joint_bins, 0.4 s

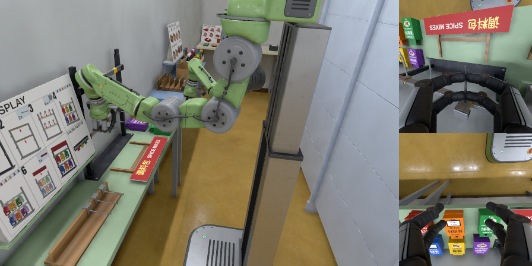R joints 52 -32 66 76 55 -129 -93, 330 -460 120, 17 0 -99, 0 100 0, 79, tips 18 -48 147, 18 47 147, -18 47 147, -18 -47 147. L joints -12 11 55 45 68 -130 -25, 576 7 199, 3 -36 -93, 0 93 -36, 0, tips 18 8 130, 18 -7 130, -18 -7 131, -18 8 131. Torso joints 739. Base. Camera 97 903 698, 10 -88 -47, -99 -14 6

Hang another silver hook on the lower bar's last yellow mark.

128 128 128 128 128 128 128 159 128 128 128 128 128 128 128 128 128 128 128 128 128 128 122 130 124 134 122 0 128 128 128 128 128 128 128 128 128 128 128 128 128 128 128 128
